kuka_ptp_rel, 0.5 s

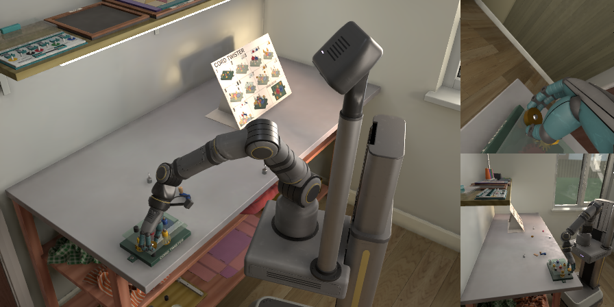R joints -61 29 -47 110 75 51 -102, 438 237 62, -1 0 -100, 33 95 0, 20, tips 5 22 104, 21 52 105, 7 59 106. Torso joints 459. Base. Camera -91 1171 1110, 25 -79 -57, -95 -30 0

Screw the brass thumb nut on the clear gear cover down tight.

PTP_REL {A1 -0.05, A2 -0.02, A3 -0.01, A4 -0.04, A5 -0.06, A6 -0.02, A7 0.11}
GRIP(39.4)
SET_thumb({thumb_x 3.9, thumb_y -10.6, thumb_z 0.5})
SET_index({index_x -0.1, index_y 14.9, index_z 0.6})
SET_middle({middle_x -0.5, middle_y 11.8, middle_z -0.4})
